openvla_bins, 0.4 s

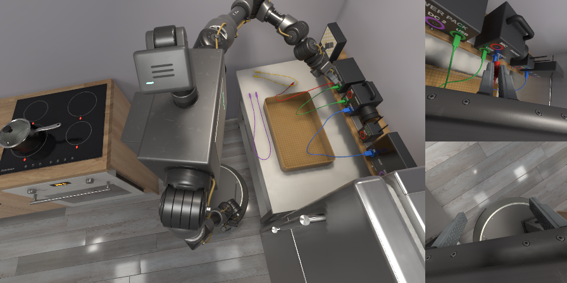R 54 488 1260, -23 71 67, -96 -26 -5, 110. L 553 -278 1003, 77 54 34, 6 46 -88, 10. Base. Camera 1968, -9 -42 -90

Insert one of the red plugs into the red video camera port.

128 128 128 128 128 128 255 141 145 138 128 128 128 0 128 128 128
